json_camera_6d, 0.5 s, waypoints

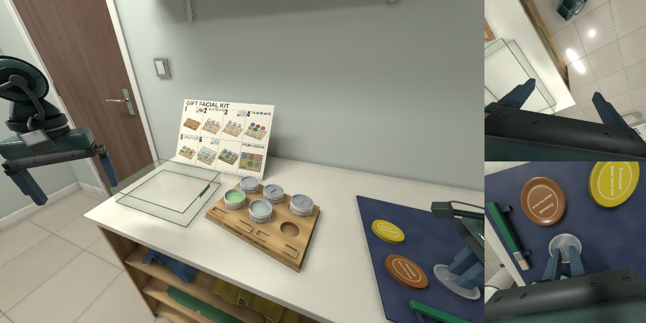R 440 228 337, 0 86 50, 39 -47 80, 16. L -346 58 358, 0 87 49, -87 24 -43, 110. Base. Camera 400, 0 -87 -49
{"right": {"position": [0.440, 0.228, 0.337], "rotation": [-0.923, -0.191, 0.335, 0.386, -0.465, 0.797], "gripper": 0.016}, "left": {"position": [-0.346, 0.058, 0.358], "rotation": [0.489, 0.428, -0.760, -0.872, 0.238, -0.428], "gripper": 0.110}, "base": [0.000, 0.000, 0.000]}

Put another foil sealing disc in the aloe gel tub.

{"right": {"position": [0.440, 0.239, 0.344], "rotation": [-0.923, -0.190, 0.334, 0.385, -0.466, 0.797], "gripper": 0.016}, "left": {"position": [-0.346, 0.057, 0.357], "rotation": [0.489, 0.428, -0.760, -0.872, 0.238, -0.428], "gripper": 0.110}, "base": [0.000, 0.000, 0.000]}
